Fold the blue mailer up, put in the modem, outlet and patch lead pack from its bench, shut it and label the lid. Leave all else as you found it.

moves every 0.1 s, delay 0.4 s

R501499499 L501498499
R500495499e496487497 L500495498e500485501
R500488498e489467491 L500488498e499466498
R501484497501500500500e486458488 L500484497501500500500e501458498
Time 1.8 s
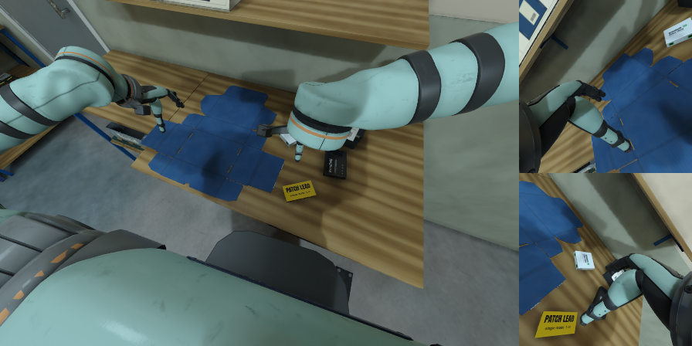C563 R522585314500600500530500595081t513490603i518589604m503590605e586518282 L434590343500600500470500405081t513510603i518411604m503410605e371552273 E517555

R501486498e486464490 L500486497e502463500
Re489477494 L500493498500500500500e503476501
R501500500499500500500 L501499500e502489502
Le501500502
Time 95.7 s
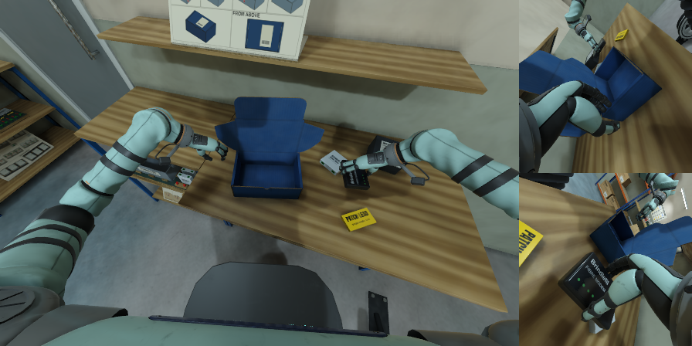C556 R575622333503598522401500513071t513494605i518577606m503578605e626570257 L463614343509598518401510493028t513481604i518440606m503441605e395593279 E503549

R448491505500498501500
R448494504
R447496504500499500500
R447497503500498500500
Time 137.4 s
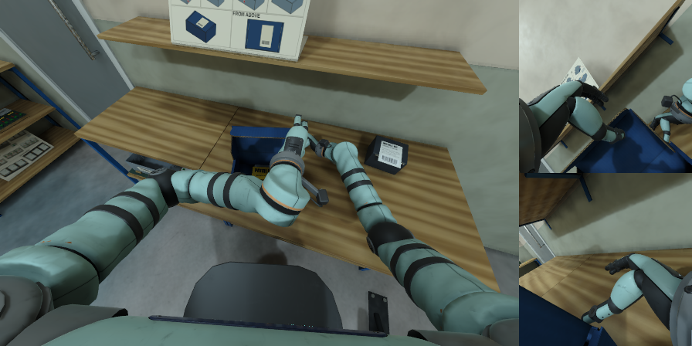C556 R530627371408538506506500600081t512490603i518588605m503590605e576609273 L524576330518575564479567428057t512495604i518426606m503425605e444588302 E503549

L503496523484506505500
L501497514490504503500
hold
hold
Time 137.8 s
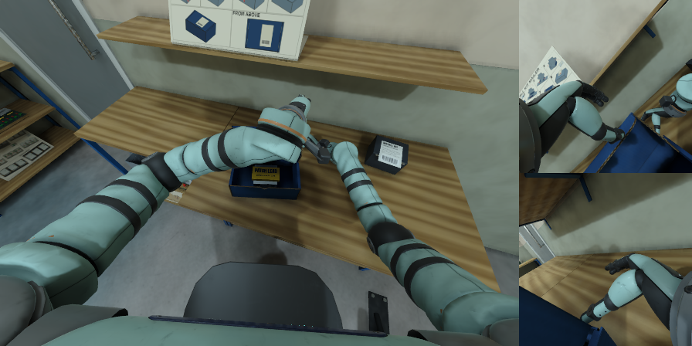C556 R530628371408538506506500600081t513490603i518588605m503590605e576609272 L525574340515590541467543416057t512495604i518426606m503425605e445579306 E503549

L499499499500500500500
hold
L499500499
L499508503497502501500
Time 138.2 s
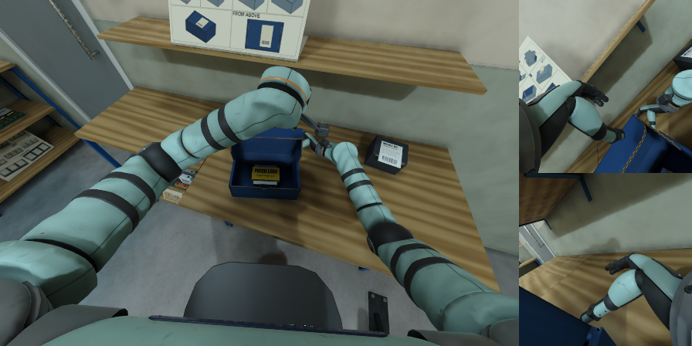C556 R530628371408538506506500600081t513490603i518588605m503590605e576609272 L526573343514594532462534414057t512495604i518426606m503425605e445576308 E503549

L498518505494504502500
L498522494494503502500
L498522479
L498524472499500501500t501500500
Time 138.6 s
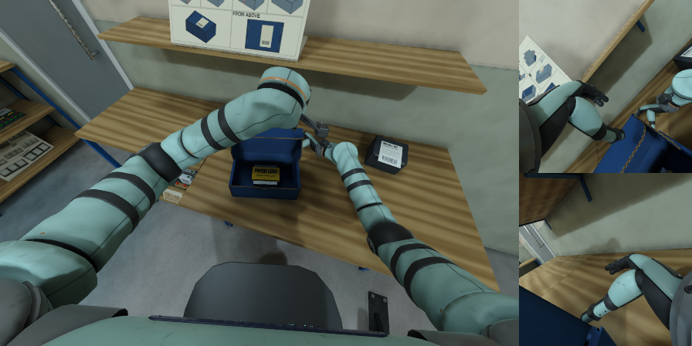C556 R530628371408538506506500600081t513490603i518588605m503590605e576609272 L526575344513595529461532414057t512495604i518426606m503425605e445576308 E503549

L498527471
L498528476500500500500t501501500e492518490
L498528482501500499500e490516491
L498527489503500499500
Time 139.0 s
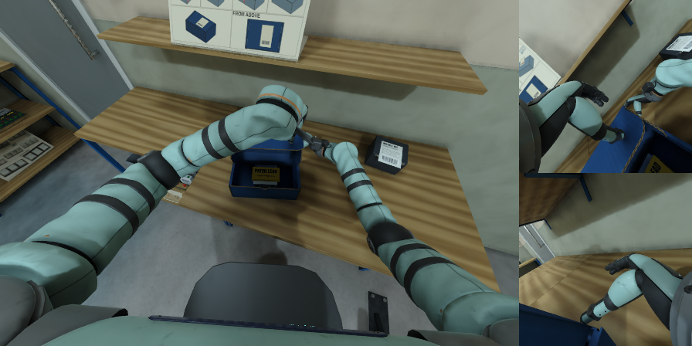C556 R530628371408538506506500600081t513490603i518588605m503590605e576609272 L525586338512596524458527413057t512495604i518426606m503425605e443583305 E503549

L498525494504500498500
L499521497506500497500
L499518500509500496500
L498516501511500495500
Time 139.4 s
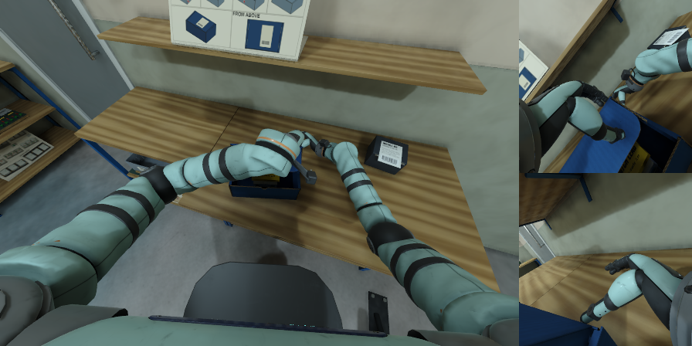C556 R530628371408538506506500600081t513490603i518588605m503590605e576609273 L524599330512596526458529414058t513496604i518425606m503425605e439591300 E503549

L498513500512501494500t499499501
L498513497512501494500
L498514495511500495500t499498501
Rt500498499 L498514494511500495500e491507492
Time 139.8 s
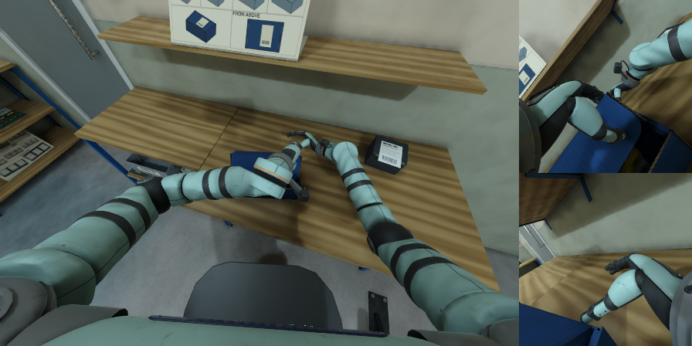C556 R530628371408538506506500600081t513490603i518588605m503590605e576609273 L524607330518591537461542418059t514497604i518426606m503425605e434595297 E503549

L497514493511500495500t499497500e491507493
L497512493510500495500e494507492
Rt502498499 L498510494507500497500t498500500i500498500m500498500
L499506495498500501500
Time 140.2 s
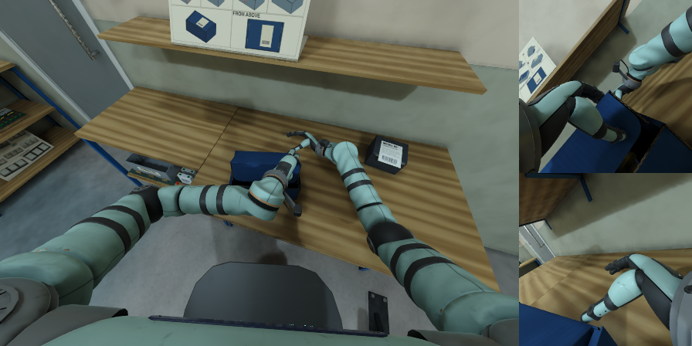C556 R530628372408538506506500600081t513491604i518588605m503590605e576609273 L524613328525582552464557426059t513497605i518426606m503426605e430599293 E503549

L499504496489500505500t498503500i500497500m500496501
Rt502497499 L498503495485500507500t498503499i500497499m500497500
L498504493483500508500t499504500i500497500m500497500e506498503
L498506493484500508500t501504500i500497500m500497500e508498504
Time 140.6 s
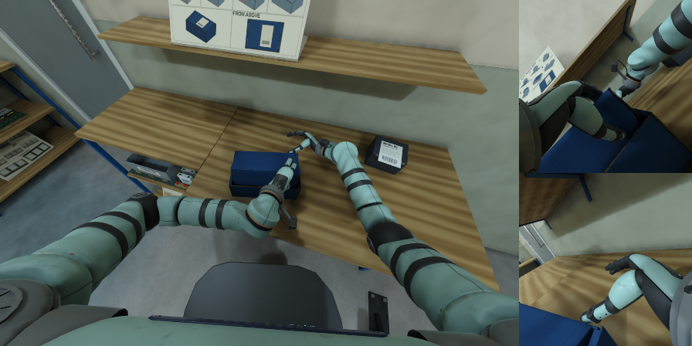C556 R530628372408538506506500600081t513490603i518588605m503590605e576609273 L523617325528577557466563430060t513497605i518423606m503424605e428602290 E503549

L499507493486500507500
Rt501498499 L499508495489500506500m500499500
L499509496492500504500i500501501
Rt500499499 L499510497495500502500i500502501
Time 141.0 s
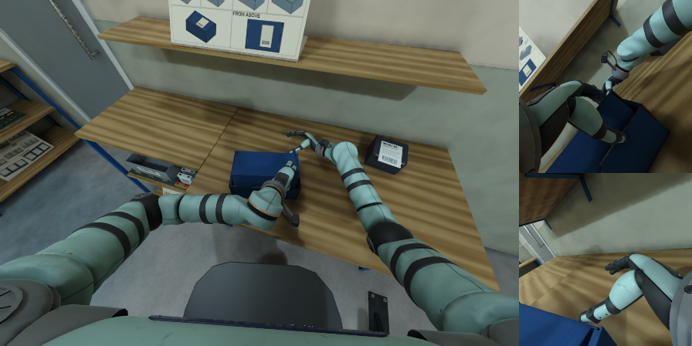C556 R530628371408538506506500600081t515489603i518588605m503590605e576609273 L522620322518591537460541418070t512501605i518417605m503419605e431602290 E503549

Rt501499499 L499509498497500501500i500503500
Rt499500499 L500506499498500501500m500502500
Rt501500499 Lm500503500
Rt500500501
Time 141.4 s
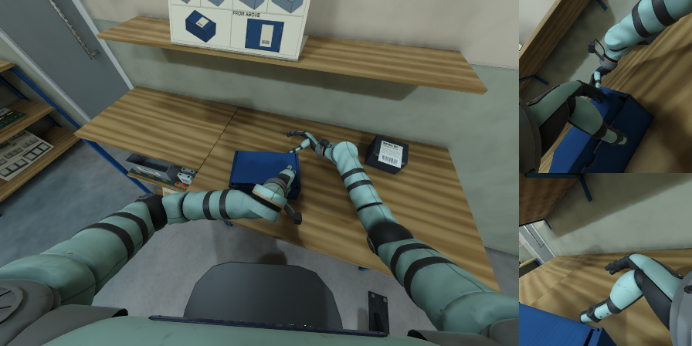C556 R530627371408538506506500600081t515489602i518588605m503590605e576609272 L522625320512596525458528414073t513502605i518417606m503417605e433603290 E503549

Rt498500501
Lm500503500
Rt500500501
hold
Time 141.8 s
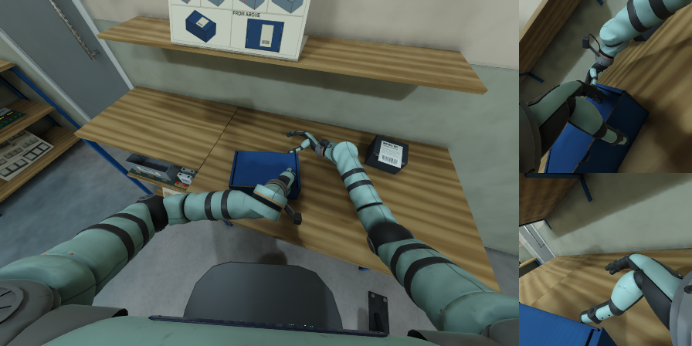C556 R530627371408538506506500600081t516489602i518588605m503590605e577609272 L522627320511597523458526413071t513502605i518419605m503418605e433603290 E503549

Lm501503501
R501498499t498506501i500498500m500498500 L499496499t500499500i500503500m500504501
R515495498501502497500t498511501i500492500m500493500 L496480498500502500500t500496499i500506500m500506500e498493506
R530492497503505493500t498511501i500489500m500487500 L493462499500505501500t500496500m500505500e495486512
R534494493505508490500t499512500i500491499m500487500 L486469503499510503500t500496500i500506500m500505500
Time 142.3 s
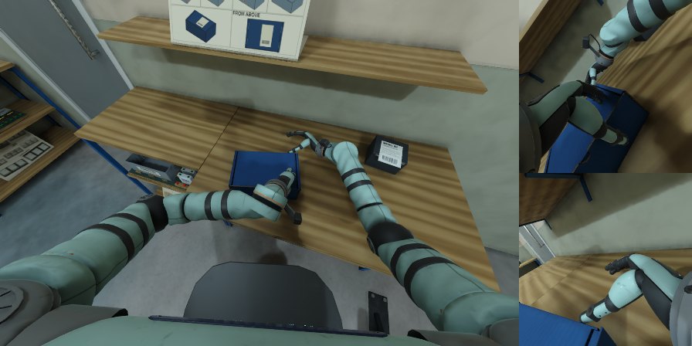C556 R530627371408538506506500600081t515489603i518588605m503590605e576609272 L522627320511597523458526413071t513502605i518420605m503419605e433603290 E503549

R530496488506509488500t500511500i500491499m500488500 L478485508499515504500t500495500i500506500m500505500
R526496485507510487500t500511500i500488500m500488500e514510475 L473493511499517504500i500506500m500505500
R525496485507510486500t500513500i500487500m500488500e510510474 L472496511499518504500t500496500i500505500m500505500
R526497485506510486500t500511500i500489500m500488500e507509476 L472496511499518505500t500496500i500505500m500505500
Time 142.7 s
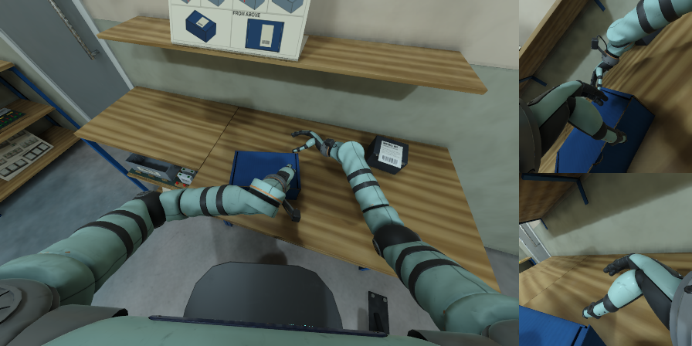C556 R539626371411544512512496599066t513500605i518577605m503580605e583610268 L520617320512597523452525416062t513499605i518425605m503425605e429598293 E503549

R526498485506510487500t500503500i500498500m500499500 L473496511499518505500t500495500i500505500m500505500
R526498485506510487500i500499500m500499500 L473497511498518504500i500505500m500505500
R526499485506510486500t500500499m500499500 L473497511498518504500t500495500i500505500m500505500
R526499485507510486500t501508498i500495499m500496499 L473496512499517504500t500495500i500505500m500505500
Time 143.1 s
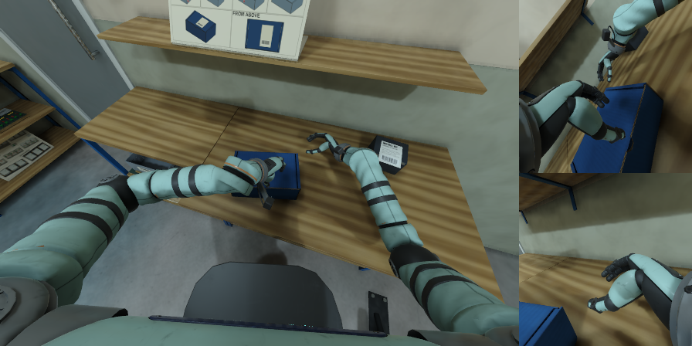C556 R552626365425559530524483595038t513514605i518564605m503565605e589614256 L509615325510598518431520431050t513494605i518432605m503431605e412586297 E503549

R526499485507510487500t500501500i500499500m500499500 L473496512499517504500t500495500i500505500m500505500
R525499486506510487500t500501500i500499500m500499500 L474497511499518505500t500495500i500505500m500505500
R525499486506510486500t500507499i500496500m500497500 L474497511499518505500t500495500i500505500m500505500
R526499486507510486500t500499500i500501500m500500501 L474496511499518505500t500495500i500505500m500505500
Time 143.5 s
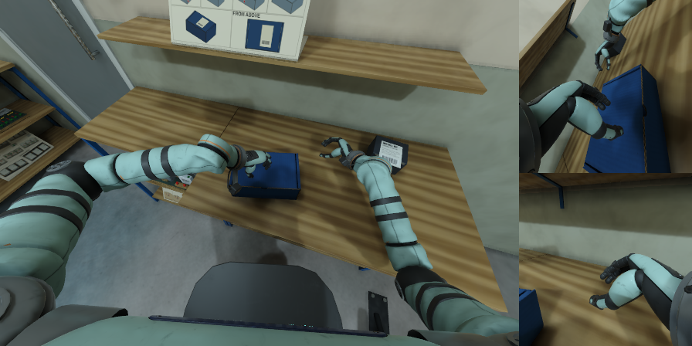C556 R565626359445569546534468589033t513517604i518561605m503562605e588618245 L497614330508599514413514452039t513489605i518438605m503437605e400573296 E503549

R526499486507510487500t500506499i500496499m500498499 L474496511498518505500t500495500i500505500m500505500
R525499486506510487500t500497501i500501500m500499500 L474497511498518505500t500495500i500505500m500505500
R525500486506510486500m500499500 L476497509499517504500t500495500i500505500m500505500
R526500486506511486500i500502501 L485497505500511502500t500495500i500505500m500505500
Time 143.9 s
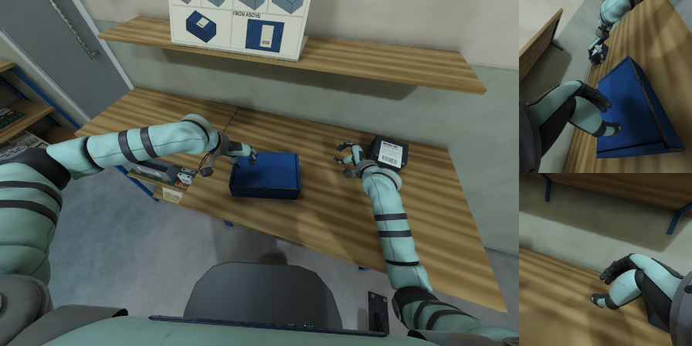C556 R577626354468574560538453579024t513522604i518558605m503560605e583622236 L485613336504599511403507477027t513483605i518444605m503443605e394563295 E503549

R526500486507511486500 L495498501500504501500t500495500i500505500m500505500
R526500486507510486500 Lt500495500i500505500m500506500
R526500486506510487500 Lt500495500i500506500m500506500
R526500487507511487500 Lt500494500m500505500
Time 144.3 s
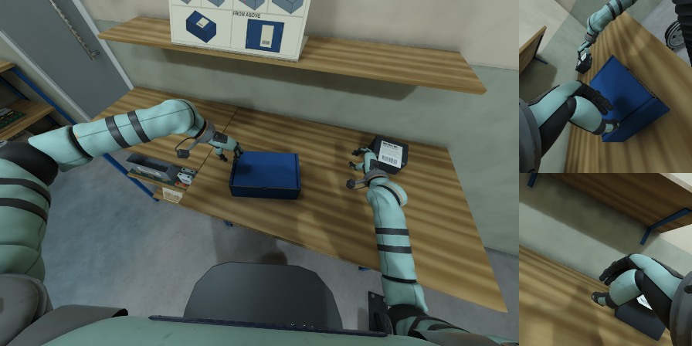C556 R589626348493572569538438568025t513521604i518558605m503559605e577624229 L475612341501600509400501502015t513477605i518450605m503449605e394562295 E503549

R526501487507511486500 Lt500494500
R526502487506511486500 Lt500494500
R525501488506510487500 L500498499t500494500
R516501492504506492500 Lt500495498i500504499m500502499
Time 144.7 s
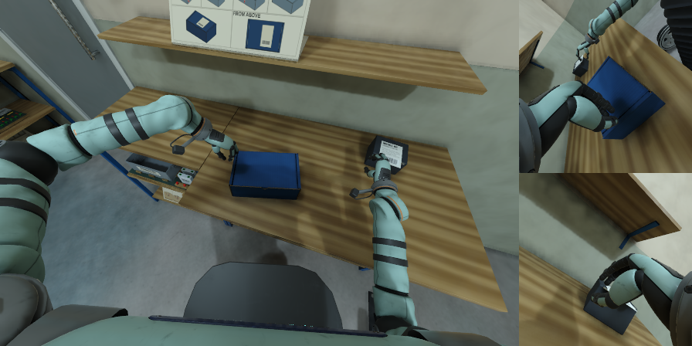C556 R602626342518564575533424556026t513520604i518559605m503559605e567626225 L474612341501600509400500504003t513472605i518456606m503456606e394562295 E503549

R505500497502503497500 Lt501492497i499506498m500503499
Lt500497498i500503499m500501499
Lt500496499i500503499
Li500503499
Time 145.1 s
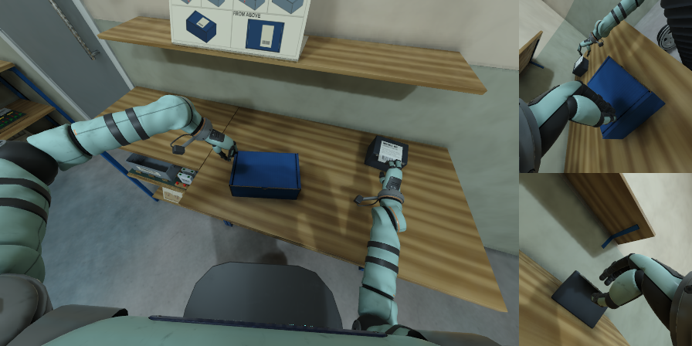C556 R614627337540551576524414545026t513520604i518559605m503559605e559626227 L474612341501600509400500504000t513466605i518457606m503458606e394561295 E503549

R503498504 Lm500501500
R509498515
R512499521 Lt501496499m500501500
R511499518 Lt501497499i500502499
